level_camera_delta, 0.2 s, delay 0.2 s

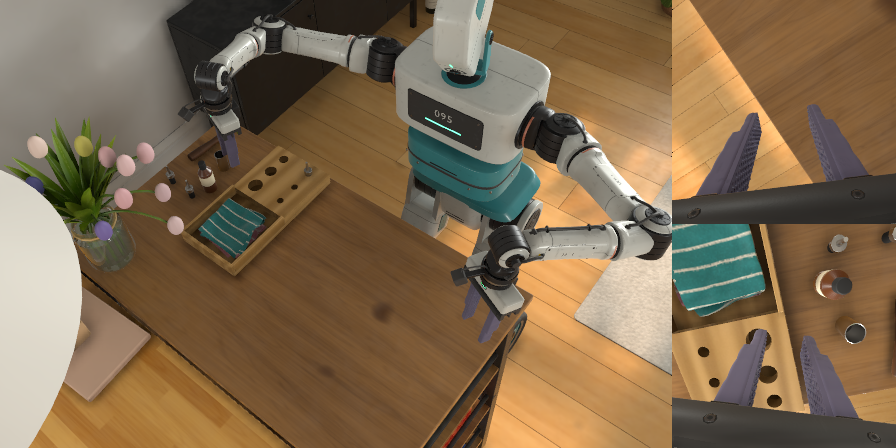R -384 1262 1183, -4 100 -2, -50 0 87, 37. L 176 1282 682, -16 98 -7, -43 0 90, 51. Base. Camera 2344, -7 80 60, 100 9 0

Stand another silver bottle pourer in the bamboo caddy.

R401510492498517504500 L500500500 B500500500
